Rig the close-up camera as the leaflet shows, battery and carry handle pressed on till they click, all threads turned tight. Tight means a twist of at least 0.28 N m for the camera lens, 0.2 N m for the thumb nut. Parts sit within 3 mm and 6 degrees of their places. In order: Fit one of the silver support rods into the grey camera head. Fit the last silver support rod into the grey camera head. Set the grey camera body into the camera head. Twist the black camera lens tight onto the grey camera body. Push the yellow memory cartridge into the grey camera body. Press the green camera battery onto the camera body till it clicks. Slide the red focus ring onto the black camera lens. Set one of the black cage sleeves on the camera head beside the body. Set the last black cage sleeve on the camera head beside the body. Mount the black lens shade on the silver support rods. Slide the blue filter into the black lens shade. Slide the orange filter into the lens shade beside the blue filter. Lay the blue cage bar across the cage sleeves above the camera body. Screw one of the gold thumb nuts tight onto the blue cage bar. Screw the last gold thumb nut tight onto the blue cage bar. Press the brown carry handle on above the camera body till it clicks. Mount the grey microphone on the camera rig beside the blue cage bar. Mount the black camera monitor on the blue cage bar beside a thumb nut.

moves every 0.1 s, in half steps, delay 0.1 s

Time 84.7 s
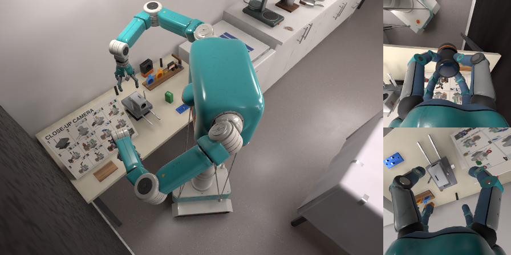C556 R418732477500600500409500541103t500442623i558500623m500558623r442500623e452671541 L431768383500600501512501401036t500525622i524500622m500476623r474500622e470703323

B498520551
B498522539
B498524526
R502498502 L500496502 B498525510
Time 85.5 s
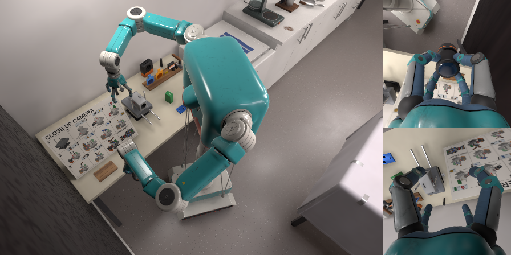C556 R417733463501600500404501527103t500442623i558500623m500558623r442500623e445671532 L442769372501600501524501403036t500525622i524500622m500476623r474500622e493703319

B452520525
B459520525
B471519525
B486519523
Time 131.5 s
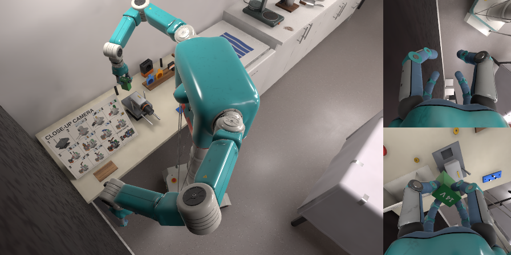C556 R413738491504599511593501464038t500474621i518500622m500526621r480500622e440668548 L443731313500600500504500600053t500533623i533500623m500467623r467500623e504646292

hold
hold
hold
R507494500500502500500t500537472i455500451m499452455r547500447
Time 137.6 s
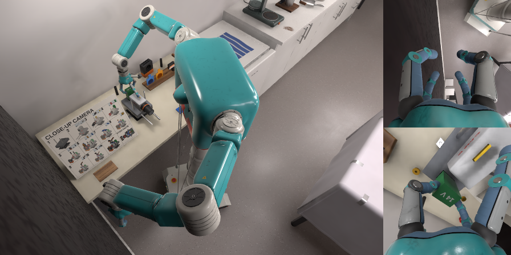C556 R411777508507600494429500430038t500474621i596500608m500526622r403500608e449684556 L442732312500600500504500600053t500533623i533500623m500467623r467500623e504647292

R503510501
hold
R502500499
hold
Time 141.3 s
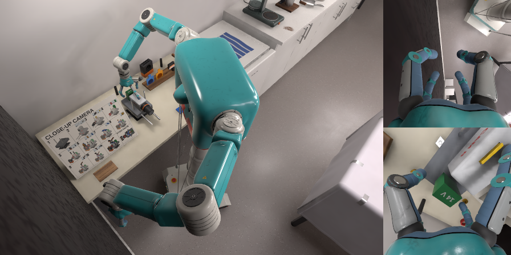C556 R411781508506600494428500430086t500448621i597500607m500547622r403500608e449687555 L442732312500600500504500600053t500533623i533500623m500467623r467500623e504647292

Rm500497501
hold
hold
Rm500499500
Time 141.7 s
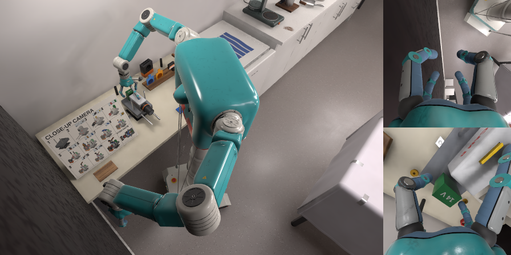C556 R411781508506600494428500430074t500457623i598500606m500544623r402500607e449687555 L442732312500600500504500600053t500533623i533500623m500467623r467500623e504647292

R500494500 L501492502
R501474502 L500468507
R499452503 L498440515
R498440504r500500499 L493418530
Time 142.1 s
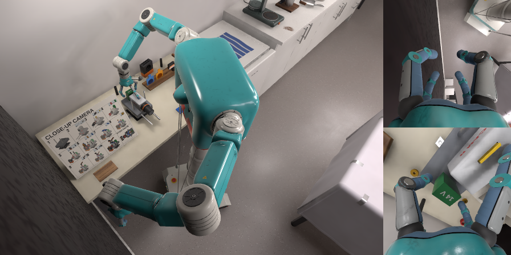C556 R411778508506600494428500430073t500457623i598500607m500543623r402500607e449684556 L442728313500600500504500600053t500533623i533500623m500467623r467500623e505645292

R498436501500502500500 L489408544
R493424488500510500500 L484408554
R490410476501518502500 L484416554e482464525
R487400463503526501500 L486428546e482466525
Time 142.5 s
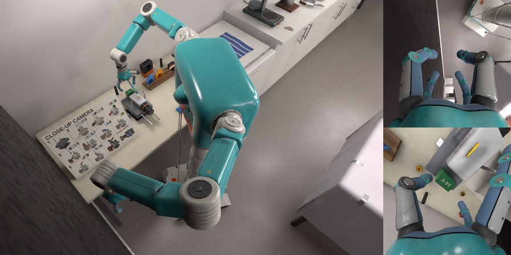C556 R410766507506600494426500432073t500457623i598500607m500543623r405500609e450679558 L440712321500600500504500600053t500533623i533500623m500467623r467500623e504639295

R487398456503530501500 L490444537
R485398453504534502500 L495468522
R486398450504536502500e479468480
R485400448503538501500e472468473 Le500500500
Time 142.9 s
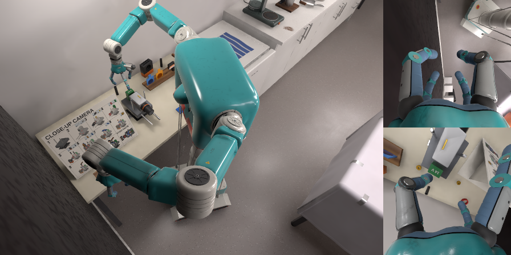C556 R406742497502600495412500453073t500457623i598500607m500543623r405500609e446669555 L437700329500600500504500600053t500533623i533500623m500467623r467500623e502635299

R485400448504540500500
R482400448504538500500
R485404448504536500500
R485400448503534501500
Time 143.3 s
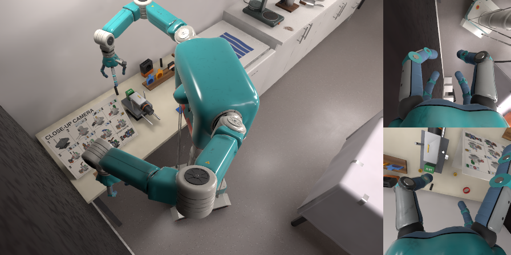C556 R403724487501600498403501476073t500457623i598500607m500543623r405500609e441665549 L437700329500600500504500600053t500533623i533500623m500467623r467500623e501634299

R485402448503530501500
R487418456503522501500
R491436466503514501500
R496464482
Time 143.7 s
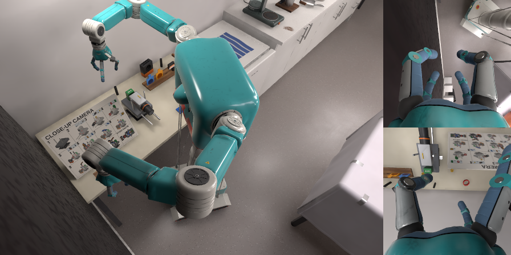C556 R399704477500600500400500498073t500457623i598500607m500543623r405500609e434659540 L437700329500600500504500600053t500533623i533500623m500467623r467500623e501634299

R500486493500502500500
hold
hold
hold
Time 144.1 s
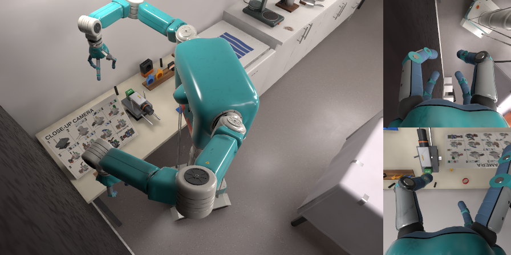C556 R398700474501600500400501501073t500457623i598500607m500543623r405500609e432658537 L437700329500600500504500600053t500533623i533500623m500467623r467500623e501634299

hold
R501500502 L503496501
hold
hold
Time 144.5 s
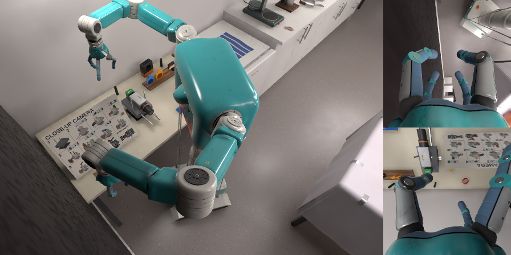C556 R398700474501600500400501501073t500457623i598500607m500543623r405500609e432658537 L437700329500600500504500600053t500533623i533500623m500467623r467500623e502634299

hold
R503498501 L503498501
R503504501e501512502 L503506501e500522493
R503518501e498532501 L503518501e499550487
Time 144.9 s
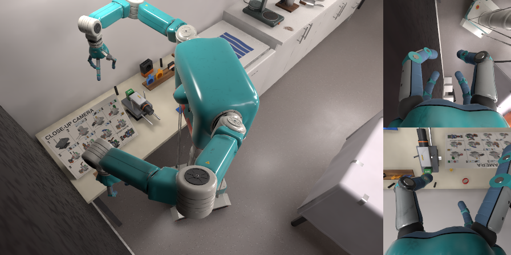C556 R398700474501600500400501501073t500457623i598500607m500543623r405500609e432658537 L437700329500600500504500600053t500533623i533500623m500467623r467500623e502634299

R503532501e496554498 L503532501e497570483
R500544500e495564499 L502544499e495578484
R500550500e496564500 L500550500e494578487
R503548501e497560499 L501548502e494572490
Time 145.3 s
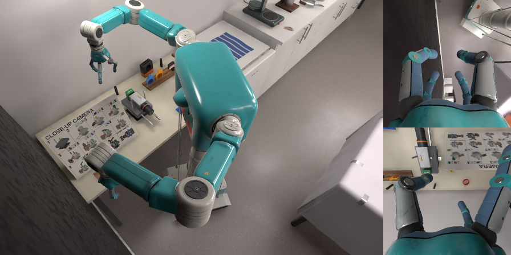C556 R398707474501600500400501501073t500457623i598500607m500543623r405500609e431668537 L437707329500600500504500600053t500533623i533500623m500467623r467500623e501647295

R503538501e497552499 L504538502e496560493
R503532501e497546499 L503532501e497552495
R503530501e499542498 L503530501e498550497
R502536499e499548498 L501536502e497558495
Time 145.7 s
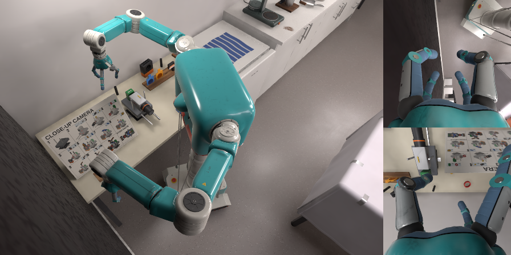C556 R398718474501600500400501501073t500457623i598500607m500543623r405500609e431682536 L437717329500600500504500600053t500533623i533500623m500467623r467500623e500663293

R500538500e497550499 L501538502e497560495
R501538502e497550499 L503538501e495558496
R503534501e497548499 L503536501e497556495
R503532501e497546499 L503534501e495556496
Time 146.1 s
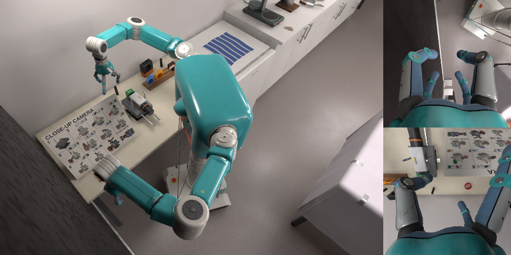C556 R398725474500600500400500501073t500457623i598500607m500543623r405500609e430690536 L437725329500600500504500600053t500533623i533500623m500467623r467500623e500673293

R503530501e497546499 L500530500e495556496
R503524501e496544498 L501522502e495554499
Re497530495 L503510501e496542498
Le499520498
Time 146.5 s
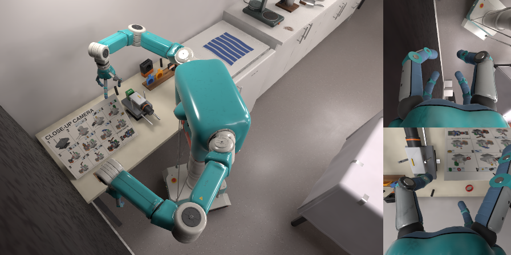C556 R398732474501600500400501501073t500457623i598500607m500543623r405500609e430701535 L437732329500600500504500600053t500533623i533500623m500467623r467500623e499687292

hold
hold
hold
L500498500
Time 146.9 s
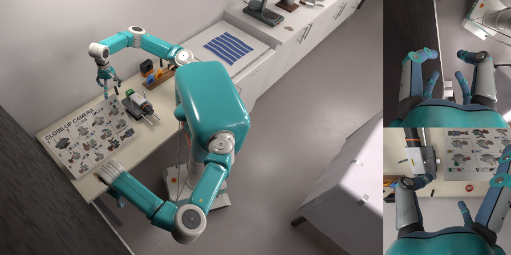C556 R398732474500600500400500501073t500457623i598500607m500543623r405500609e429701535 L437732329500600500504500600053t500533623i533500623m500467623r467500623e499687292

B492500500
B477500500
B463500500
B455500500
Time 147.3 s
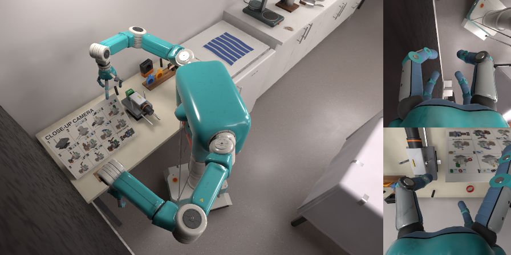C556 R401733475501600500400501501073t500457623i598500607m500543623r405500609e434701536 L440733330501600500504500600053t500533623i533500623m500467623r467500623e503687293

B454500500
L497500499 B461500500
B475500500
B490500504
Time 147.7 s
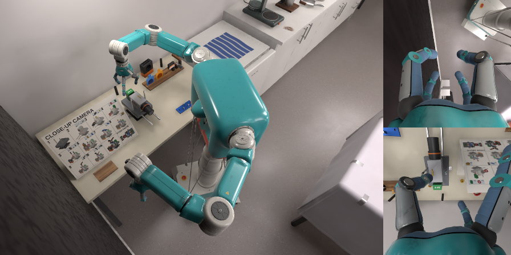C556 R421732480500600500400500501073t500457623i598500607m500543623r405500609e451701541 L460732335500600500504500600053t500533623i533500623m500467623r467500623e520687297

B498500516
B498500534
R503498498 B498501550
L511494499 B498502558
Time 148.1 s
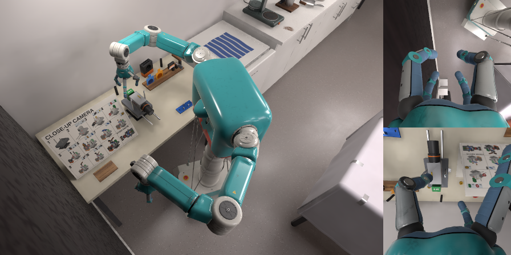C556 R420733475501600500400501497073t500457623i598500607m500543623r405500609e449701538 L465733332500600500499500600053t500533623i533500623m500467623r467500623e529687298

B498505559
R495500498 B498506557
R499498498 B499507547
B499509527
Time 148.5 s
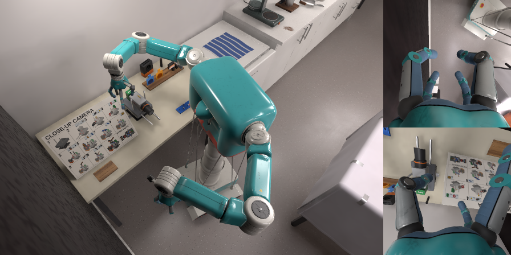C556 R416732455501600500402501480073t500457623i598500607m500543623r405500609e434701522 L485732322500600500483500599053t500533623i533500623m500467623r467500623e553687298

R501498502 B502511508
R500498506 L497498505 B512511500
B526512493
L495502495 B539511482
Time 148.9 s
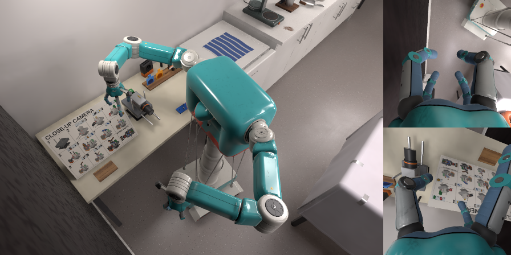C556 R412732444500600500404500472073t500457623i598500607m500543623r405500609e421701509 L491731316500600500475500597053t500533623i533500623m500467623r467500623e558687296

R490504494 B548510480
B552509480
B553508479
R507494504 B548507478
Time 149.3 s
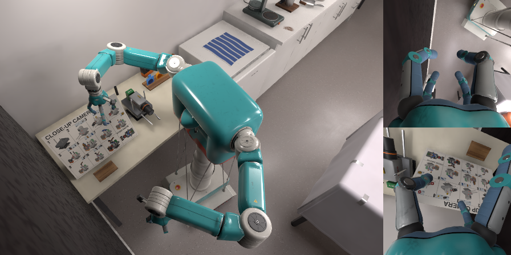C556 R394733432501600500404501472073t500457623i598500607m500543623r405500609e407701500 L474732305500600500474500597053t500533623i533500623m500467623r467500623e545687288

B538507477
B524506477
B510506477
hold
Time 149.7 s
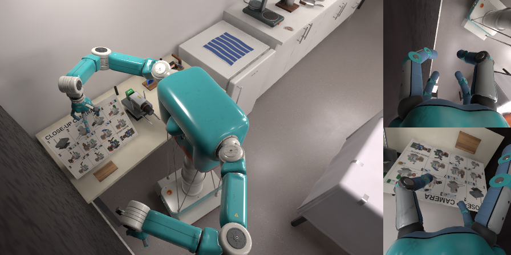C556 R380733424501600501404501472073t500457623i598500607m500543623r405500609e393701492 L459733296500600500475500597053t500533623i533500623m500467623r467500623e530687278

hold
hold
hold
R500498500
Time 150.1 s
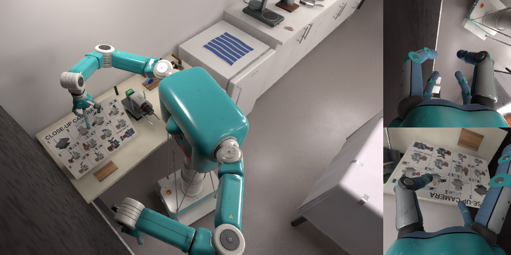C556 R381732427500600500403500475073t500457623i598500607m500543623r405500609e395701495 L456732297500600500478500598053t500533623i533500623m500467623r467500623e525687277

hold
hold
hold
hold
